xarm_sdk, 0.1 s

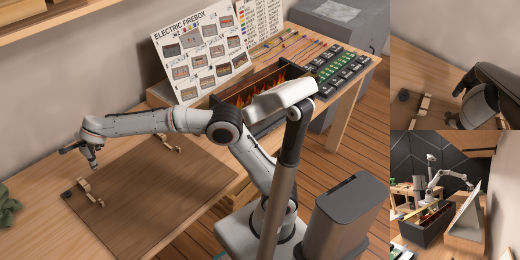R 594 470 137, -1 0 -100, 100 -5 -1, 24, tips 22 35 176, 22 98 178, 9 62 106, -14 57 94, -30 55 85. Base. Camera -437 662 1199, 61 -40 -68, -54 -84 0
arm.set_servo_cartesian([593.9, 470.0, 136.6, -179.4, 0.3, 87.0])
arm.set_gripper_position(148)
arm.move_thumb(21.6, 34.7, 176.5)
arm.move_index(21.8, 97.7, 177.7)
arm.move_middle(9.1, 61.8, 105.9)
arm.move_ring(-14.1, 56.9, 93.6)
arm.move_little(-30.4, 55.4, 84.7)
base.move(0.0, 0.0, 0.0)

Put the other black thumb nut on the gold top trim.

arm.set_servo_cartesian([596.7, 522.9, 125.3, -179.4, -0.2, 88.9])
arm.set_gripper_position(150)
arm.move_thumb(21.8, 34.5, 176.5)
arm.move_index(21.6, 98.1, 177.8)
arm.move_middle(9.0, 61.8, 105.9)
arm.move_ring(-14.1, 57.3, 93.5)
arm.move_little(-30.2, 55.6, 84.5)
base.move(-0.1, 0.0, 0.0)
